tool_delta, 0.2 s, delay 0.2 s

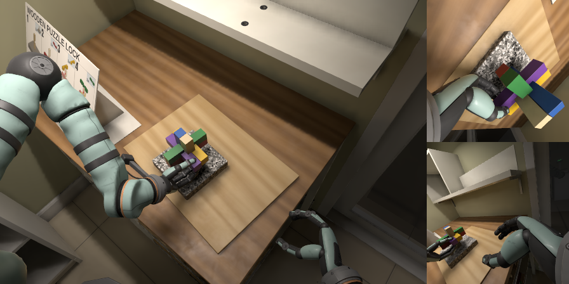R 107 596 184, -74 46 48, 53 -3 84, 45, tips 13 10 104, 18 68 105, 4 69 105. L -94 669 372, 75 1 66, 3 -100 -2, 19, tips 12 -24 104, 17 -55 105, 3 -55 105. Base. Camera 1507, -5 84 55, 100 6 0

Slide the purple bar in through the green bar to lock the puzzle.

R500500500500500500501t500500500i500500500m500500500 L502500500500500500485t500485495i500510497m500506498 B500500500
